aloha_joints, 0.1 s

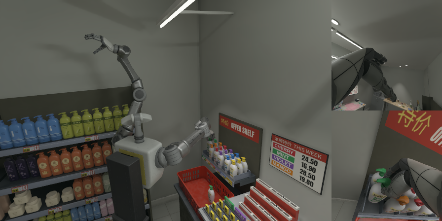R joints 93 32 -93 39 -111 70 -88, 878 -210 1090, 19 6 -98, 57 -82 6, 18, tips 16 33 134, 26 67 135, 7 67 135, -11 47 60. L joints 150 15 62 58 144 -56 70, 62 358 2043, -63 76 -17, 57 29 -77, 104, tips 9 10 133, 25 -112 135, 6 -113 135, -11 -113 131. Torso joints 800. Base. Camera -729 -760 1855, 81 54 -25, 54 -84 -7
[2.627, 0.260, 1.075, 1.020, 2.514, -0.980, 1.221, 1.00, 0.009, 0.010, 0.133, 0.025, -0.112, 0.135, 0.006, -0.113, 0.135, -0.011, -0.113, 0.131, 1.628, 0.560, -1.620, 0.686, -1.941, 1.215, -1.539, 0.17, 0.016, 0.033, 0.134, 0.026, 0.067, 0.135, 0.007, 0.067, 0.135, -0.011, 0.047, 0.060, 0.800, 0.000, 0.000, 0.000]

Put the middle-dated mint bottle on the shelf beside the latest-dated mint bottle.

[2.627, 0.260, 1.073, 1.023, 2.514, -0.977, 1.222, 1.00, 0.009, 0.010, 0.133, 0.025, -0.112, 0.135, 0.006, -0.113, 0.135, -0.011, -0.113, 0.131, 1.596, 0.534, -1.631, 0.627, -1.968, 1.157, -1.551, 0.03, 0.017, 0.055, 0.126, 0.023, 0.056, 0.131, 0.006, 0.055, 0.131, -0.011, 0.047, 0.060, 0.800, 0.000, 0.000, 0.000]
